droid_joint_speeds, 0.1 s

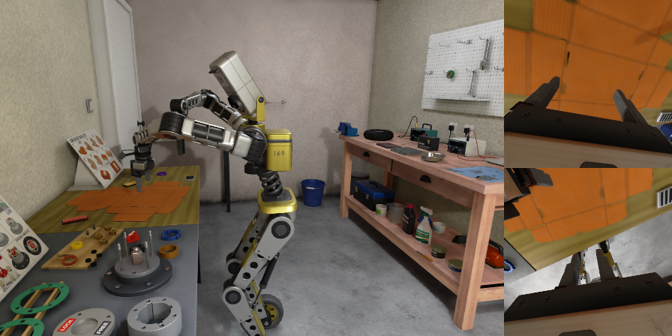R joints 126 25 -105 105 -58 84 -100, 370 -59 218, -1 0 -100, -11 -99 0, 30. L joints 110 15 -119 78 -64 61 -129, 527 35 95, 10 -17 -98, -6 -98 17, 100. Torso joints 385. Base. Camera 76 1435 514, -2 -97 -24, -100 2 -1

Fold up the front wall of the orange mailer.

[-0.22, 0.20, -0.35, 0.65, -0.43, -0.57, 0.57, 1.00, -0.17, -0.60, -0.15, -0.67, -0.17, 0.17, 0.01, 0.09, 0.009, 0.000, 0.000, 0.00]
